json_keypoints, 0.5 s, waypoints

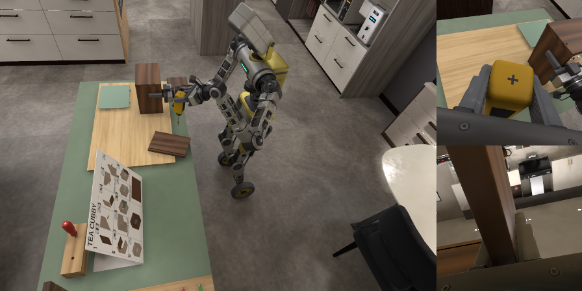R 617 -107 1025, 99 -12 0, 12 99 -1, 16. L 518 192 1235, 67 -54 -51, -63 -78 0, 42. Base. Camera 714 1091 2019, -28 -58 -77, -94 31 11
{"right": {"points": [498.2, -92.0, 1025.3, 615.1, -124.7, 1025.2, 619.5, -89.1, 1025.0]}, "left": {"points": [438.1, 256.5, 1296.3, 498.8, 167.6, 1234.9, 537.8, 215.6, 1235.1]}, "base": [0.0, 0.0, 0.000]}

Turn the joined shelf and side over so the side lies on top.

{"right": {"points": [498.4, -92.2, 1025.6, 616.2, -117.5, 1025.5, 618.8, -96.6, 1025.2]}, "left": {"points": [490.7, 91.1, 1382.5, 544.6, 3.0, 1316.1, 580.7, 40.2, 1316.4]}, "base": [0.3, -0.1, 0.000]}
